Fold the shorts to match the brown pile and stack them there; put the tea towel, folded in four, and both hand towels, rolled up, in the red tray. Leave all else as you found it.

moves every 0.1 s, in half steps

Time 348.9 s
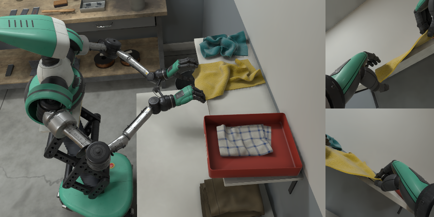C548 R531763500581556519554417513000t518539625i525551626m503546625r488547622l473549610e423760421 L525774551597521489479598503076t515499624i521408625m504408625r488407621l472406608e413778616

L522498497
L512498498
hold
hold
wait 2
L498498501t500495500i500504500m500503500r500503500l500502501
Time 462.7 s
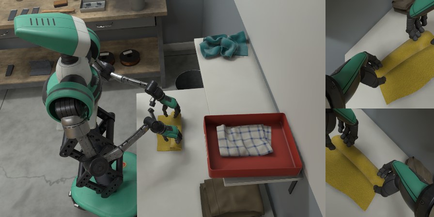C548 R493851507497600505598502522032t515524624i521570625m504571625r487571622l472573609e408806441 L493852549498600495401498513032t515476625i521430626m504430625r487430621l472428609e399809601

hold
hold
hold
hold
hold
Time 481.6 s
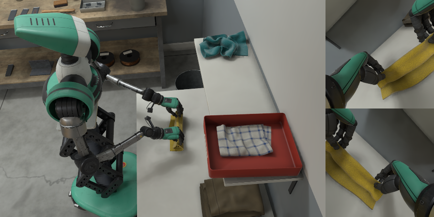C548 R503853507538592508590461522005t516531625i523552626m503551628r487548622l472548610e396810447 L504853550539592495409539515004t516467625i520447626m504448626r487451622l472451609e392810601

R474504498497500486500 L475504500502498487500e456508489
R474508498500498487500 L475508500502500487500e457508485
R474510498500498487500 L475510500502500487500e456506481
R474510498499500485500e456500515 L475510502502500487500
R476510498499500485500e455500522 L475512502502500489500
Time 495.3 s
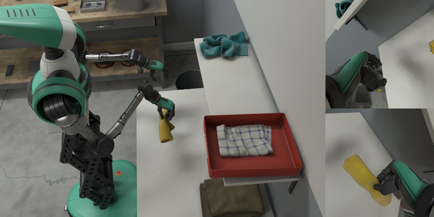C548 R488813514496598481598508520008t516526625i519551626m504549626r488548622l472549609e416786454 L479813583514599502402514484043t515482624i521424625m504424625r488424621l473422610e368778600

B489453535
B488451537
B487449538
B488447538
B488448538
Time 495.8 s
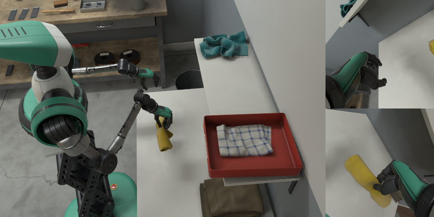C548 R485813500498598480594508534008t517527625i519551626m504549626r488547622l472549609e422786432 L466813568514599504406515470043t515482624i521424625m504424625r488424621l473422610e354778569

B488449537
B488451536
B488453535
B489457532
B490461529
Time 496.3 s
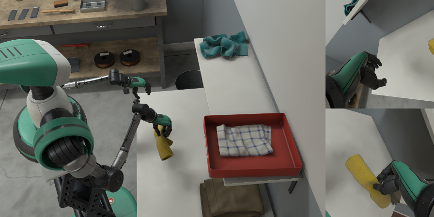C548 R484813488501598481589508545008t518527625i519551626m504549626r488547622l472549609e430787411 L456813553513599506410515458043t515482624i521424625m504424625r488424621l473422610e344778539

B491465525
B493470522
B494477517
B495483513
L497502505498500501500 B497489508
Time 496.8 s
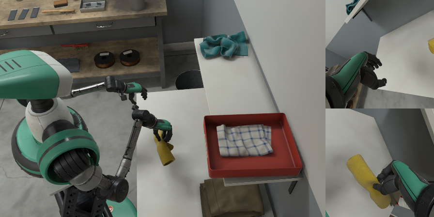C548 R484813481502598481585508551008t518527625i519551626m504549626r488547622l472549609e436787400 L452813544512599507413514452043t515482624i521424625m504424625r488424621l473422610e341778521

hold
hold
hold
hold
hold
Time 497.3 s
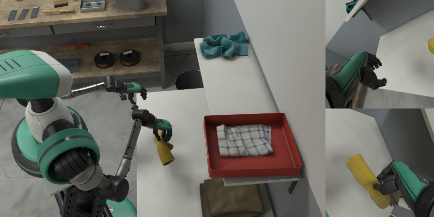C548 R484813482502598480585508551008t518527625i519551626m504549626r488547622l472549609e436787400 L452814544512599506413514452043t515482624i521424625m504424625r488424621l473422610e341778520

hold
hold
hold
hold
R506486498501498497500e518496490
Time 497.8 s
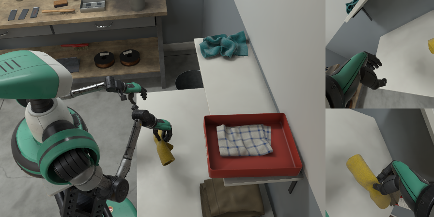C548 R484813481502598481585508552008t518527625i519551626m504549626r488547622l472549609e436787399 L452814544512599506413514452043t515482624i521424625m504424625r488424621l473422610e341778520

R512472492503496497500e537490479
R523456486504492494500e554484471
R526446483504490494500e549482471
R526440483506490492500e537486477
R524438483506490492500
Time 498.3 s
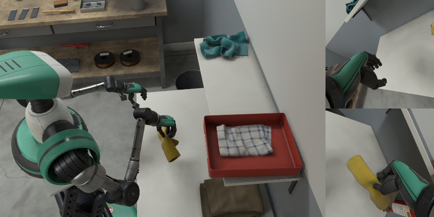C548 R489802478509598485582501558007t519528625i519551626m504549626r488547622l472549609e447783393 L452813544512599507413514452043t515482624i521424625m504424625r488424621l473422610e341778520

R521440480504490492500
R520438478504490492500
R518438479506490494500
R516438480506492494500
R514436478504492494500
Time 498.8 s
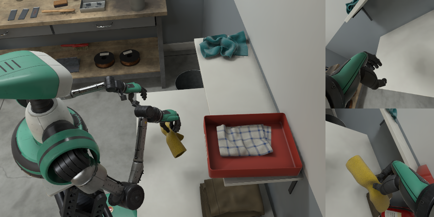C548 R495783473517598492576492565007t519528625i519552626m504549626r488547622l472549609e452781389 L452813544512599506413514452043t515482624i521424625m504424625r488424621l473422610e341778520

R513436477505490496500
R511436477505490496500
R511436475504490494500
R510436473504490494500
R512438473504490494500
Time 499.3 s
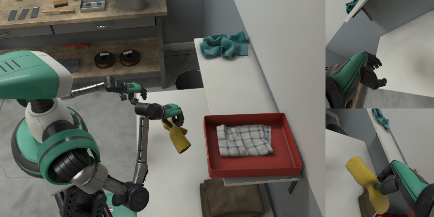C548 R498768467522598498569486571007t519529625i519552626m504549626r488547622l472549609e457777386 L452813544512599506413514452043t515482624i521424625m504424625r488424621l473422610e341778520

R512440473504492494500
R514440472505492496500t498525492
R515440470505488496500
R516440467503486497500
R518440465503486497500
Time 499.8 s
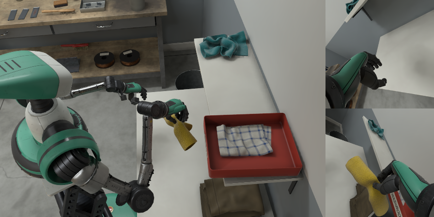C548 R502750458526596504560480578006t520529625i519552626m504549626r488547621l472549609e463773384 L452813544512599506413514452043t515482624i521424625m504424625r488424621l473422610e341778520

R517438463503486497500
R518438460504486499500
R522442459504486499500
R524446458503484497500e526466466
R524450458503484497500e524462454
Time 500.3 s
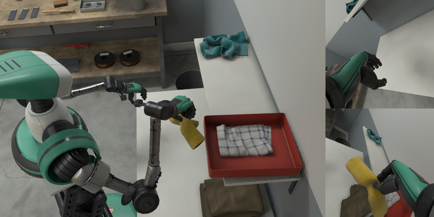C548 R508736449527596511549477584006t521529625i519552626m504549626r488547621l472549609e469766380 L452813544512599506413514452043t515482624i521424625m504424625r488424621l473422610e341778520

R525458456506486498500e518464447
R528466457504486499500e511472452
R532474457501482497500
R536478456499480498500
R542486456497480499500
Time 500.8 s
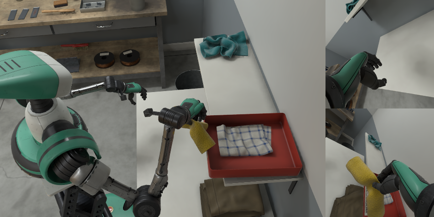C548 R517727436527595517533474591005t522530625i519552626m504548626r488547621l472549609e473758370 L452813544512599506413514452043t515482624i521424625m504424625r488424621l473422610e341778520

R548486454496480499500
R554486454496480499500e514464472
R556488454496480499500e515458470
R559490455496480499500
R558492459496480499500
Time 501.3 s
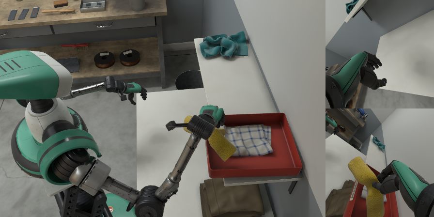C548 R532724424524595518515478596005t523530625i519552626m504548625r488547621l472549609e477749365 L452813544512599507413514452043t515482624i521424625m504424625r488424621l473422610e341778520

R558496466495482497500
R557498470493482498500
R559502474491482499500
R559504476490484497500
R560508478490484497500
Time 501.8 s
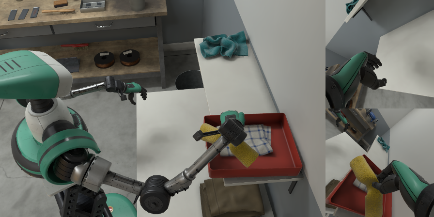C548 R546725417522596516500484599004t524530625i519552626m505547625r488547621l472549609e482738368 L452813544512599507413514452043t515482624i521424625m504424625r488424621l473422610e341778520

R563510481490484497500
R564512483490486497500
R563514485490486497500
R552514491492488496500
R537510496494490496500
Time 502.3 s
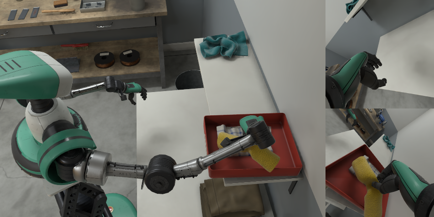C548 R564729413522597512485492599003t524531625i519552626m505546625r488547621l472549609e487721376 L452813544512599507413514452043t515482624i521424625m504424625r488424621l473422610e341778520

R520504497
hold
hold
R499500498497500499500
hold
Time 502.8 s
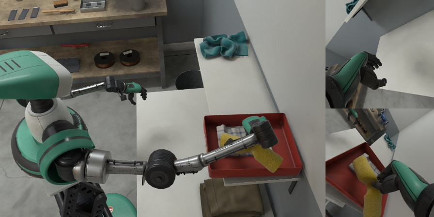C548 R565729413523597510484494598003t525531625i519552626m505546625r488547621l472549609e488717378 L452813544512599507413514452043t515482624i521424625m504424625r488424621l473422610e341778520

hold
hold
hold
hold
hold
hold
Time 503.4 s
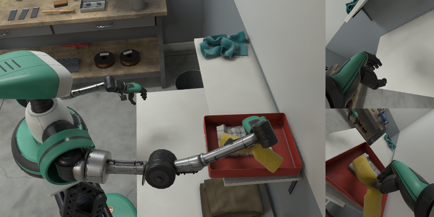C548 R566729413523597510484494598003t525531625i519552626m505546625r488547621l472549609e488717378 L452813544512599506413514452043t515482624i521424625m504424625r488424621l473422610e341778520

R499498503498498501500
R497500505496494499500
R498502507493488498500
R496502508490486497500
R497502510490486497500
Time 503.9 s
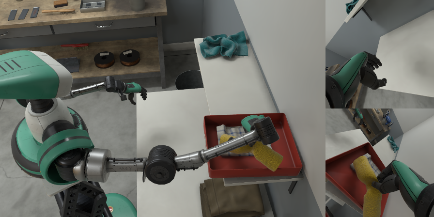C548 R565729414524597507477499597003t525531625i519552626m505546624r488547621l472549609e488714381 L452813544512599507413514452043t515482624i521424625m504424625r488424621l473422610e341778520

R498504507491486499500
R498506507491484499500
R496506508489484498500
R496506508489486498500
R498506507490486497500
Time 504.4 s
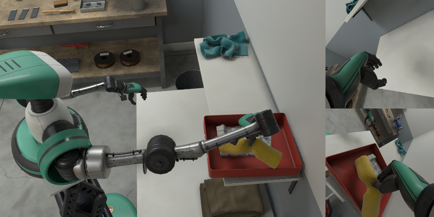C548 R565731416525597502464508593002t526531625i519551626m505545624r488547621l472549609e487708386 L452813544512599507413514452043t515482624i521424625m504424625r488424621l473422610e341778520

R500508506490486497500
R497510505490486495500
R497510505490486495500
R499514503490486495500
R497514505490486497500
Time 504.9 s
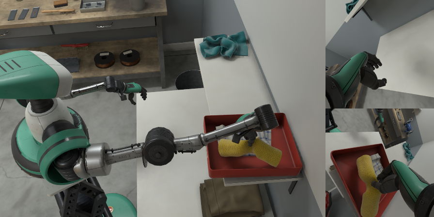C548 R565734417529596497454516587002t526531625i519551626m505545624r488547621l472549609e487705390 L452813544512599506413514452043t515482624i521424625m504424625r488424621l473422610e341778520

R497516505490486497500
R497512505492488496500
R499510503493492498500
R500504500496496499500
hold
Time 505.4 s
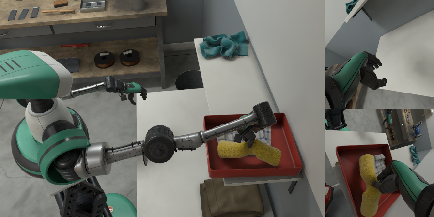C548 R565737418532595493446524580001t527531625i519551626m505545624r488547621l472549609e487704393 L452813544512599506413514452043t515482624i521424625m504424625r488424621l473422610e341778520

hold
hold
hold
hold
hold
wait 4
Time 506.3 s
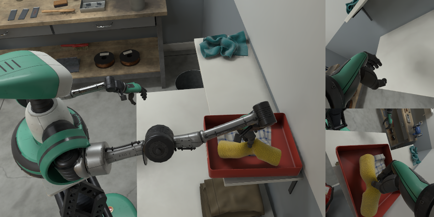C548 R565737418532594493446524580001t527531625i519551626m505545624r488547621l472549609e487704393 L452813544512599506413514452043t515482624i521424625m504424625r488424621l473422610e341778520

R499504504499498498500
R499510509497494497500
R499516511494492496500
R501518515492490496500
R501522510492492496500
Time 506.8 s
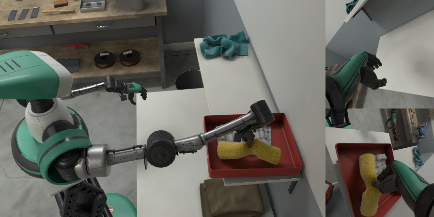C548 R565740420535593492443528577001t527531625i519551626m505544624r488547621l472549609e488709393 L452813544512599507413514452043t515482624i521424625m504424625r488424621l473422610e341778520

R500522506494494496500
R502524499495496497500
R504524499495496497500
R504524499495496497500
R504524499495498497500
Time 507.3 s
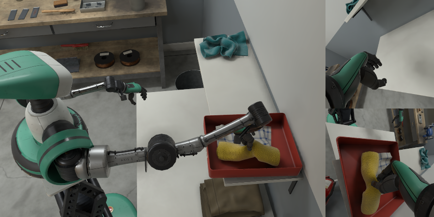C548 R566747421538592489440534572001t527531625i519551626m505544623r488547621l472549609e488715392 L452813544512599507413514452043t515482624i521424625m504424625r488424621l473422610e341778520

R506524498495502497500
R505524496496504499500
R506522494498506501500
R507522496498506501500
R505518496497504499500
